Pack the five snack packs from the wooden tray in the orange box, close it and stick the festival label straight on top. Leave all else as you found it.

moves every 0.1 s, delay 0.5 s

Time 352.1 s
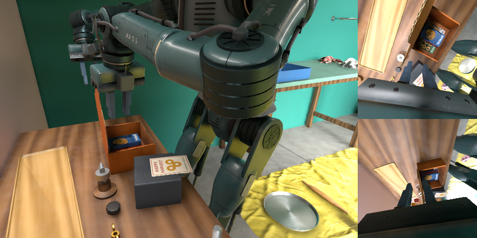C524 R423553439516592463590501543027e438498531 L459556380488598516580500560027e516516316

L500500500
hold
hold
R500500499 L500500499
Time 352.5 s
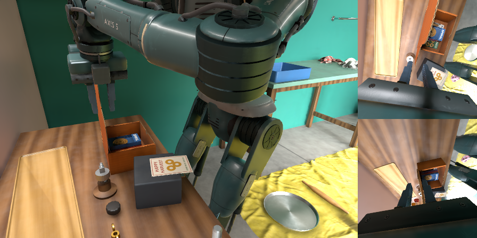C524 R423553439516592463590501543027e438498531 L453551374492598519591500541027e514512316

B499499500
R499500498 L499500498 B499498501
R499500498 L499500498 B498497501
R499500497 L499500497500501500500 B497497502
R500500496 L499500496 B497496502
R500500496500501500500 L498500495 B496495502
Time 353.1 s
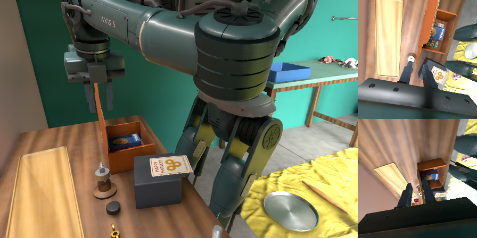C524 R423553439516592463590501543027e438498531 L453550373492598519592500540027e514512316

R499500495e496498495 L497500494 B496494502
R498500495 L497500494 B495494503
R499500494 L498500493500501500500 B495494503
R499501493500501500500 L498500492 B494493503
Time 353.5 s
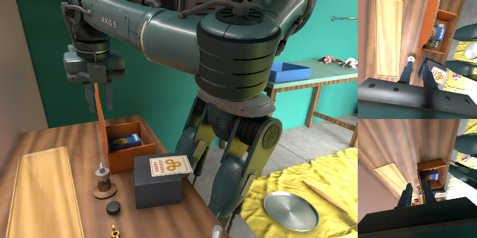C524 R423553439516592463590501543027e437498531 L453550373492598519592500540027e515511317

R498500493 L497500492 B494492504
R498500493 L496500492 B493491504
R498500491500501500500 L496500491500501500500 B493490504
R499500491 L497500490 B493490504
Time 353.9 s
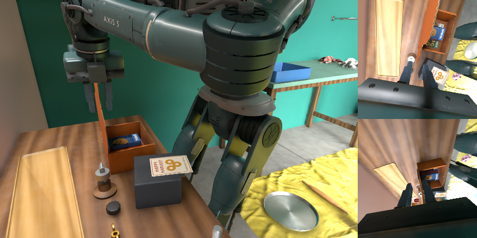C524 R423553439516592463590501543027e435498532 L452550373492598519592500540027e516511319

R498500491500501500500 L496500490500501500500 B492490505
R498500490 L496500489500501500500 B491489505
R498499490500501500500 L496500489 B491488505
R498500490 L496500489499501501500 B491488505
